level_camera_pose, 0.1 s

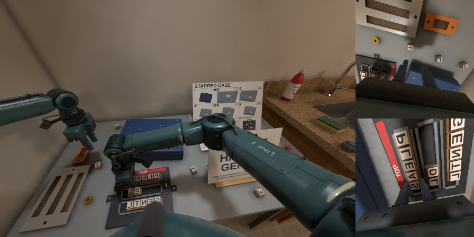R -185 513 245, -1 100 1, 15 1 -99, 27. L -358 406 343, 1 100 0, -15 0 99, 35. Base. Camera 551, 0 62 78, 100 0 0
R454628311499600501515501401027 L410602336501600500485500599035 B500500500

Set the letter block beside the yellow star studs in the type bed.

R454629311499600501515501401000
